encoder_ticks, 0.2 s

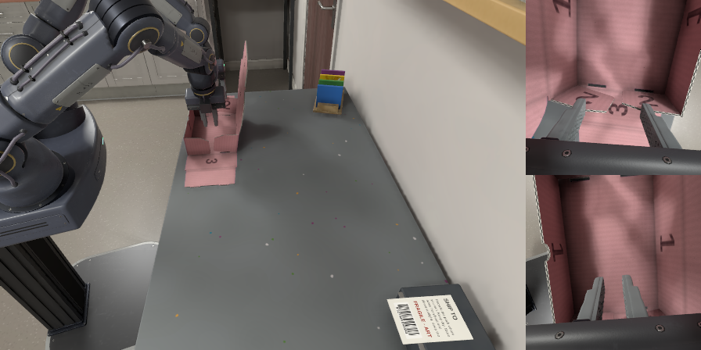R joints -13 64 22 84 -43 44 -19, 492 86 78, 5 21 -98, 97 -23 0, 22. L joints 5 46 0 90 -29 41 -88, 534 243 81, 8 -1 -100, -97 24 -8, 67. Torso joints 575. Base. Camera 397 -810 629, 21 72 -66, 95 -30 -3
1895,2773,2303,3001,1553,2546,1836,22,2107,2567,2047,3077,1714,2515,1044,67,575,0,0,2048

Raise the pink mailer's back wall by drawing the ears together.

1909,2705,2293,3052,1562,2613,1818,20,2113,2594,2049,3061,1717,2524,1037,65,574,0,0,2048
